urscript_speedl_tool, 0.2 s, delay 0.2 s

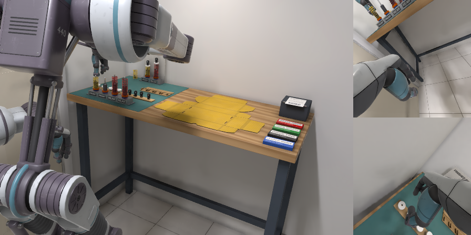R -381 409 1601, 0 100 0, 18 0 98, 23, tips 24 28 133, 25 88 135, 9 54 93. L -442 645 1131, 0 100 0, -19 0 -98, 20, tips 22 -38 153, 30 -78 154, 6 -78 154. Base. Camera 1333, 2 36 93, 100 -6 0

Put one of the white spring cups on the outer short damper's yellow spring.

speedl(in_tool([0.028, -0.001, 0.118, -0.01, -0.01, 0.00]), a=5) # right
rq_move(207) # right
set_thumb([0.000, 0.000, 0.000]) # right
set_index([0.000, 0.000, 0.000]) # right
set_middle([0.000, 0.000, 0.000]) # right
speedl(in_tool([0.000, 0.000, 0.000, 0.00, 0.00, 0.00]), a=5) # left
rq_move(212) # left
set_thumb([0.000, 0.000, 0.000]) # left
set_index([0.000, 0.000, 0.000]) # left
set_middle([0.000, 0.000, 0.000]) # left
set_base([0.000, 0.000, 0.00])
